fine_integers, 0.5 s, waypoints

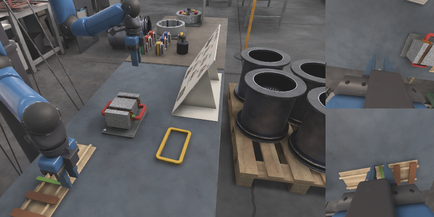R 320 -393 54, 0 0 -100, -14 -99 0, 25. L 413 148 167, 0 0 -100, -13 -99 0, 25. Base. Camera 640 -744 583, -10 79 -60, 99 11 -3
31993,-39305,5410,-31305,2214,-57,2456,41308,14797,16709,31320,-2117,-45,2500,0,0,0

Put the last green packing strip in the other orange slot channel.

32004,-39302,2774,-31326,2220,-50,2456,41306,14806,16708,31313,-2116,-26,2500,11,8,1
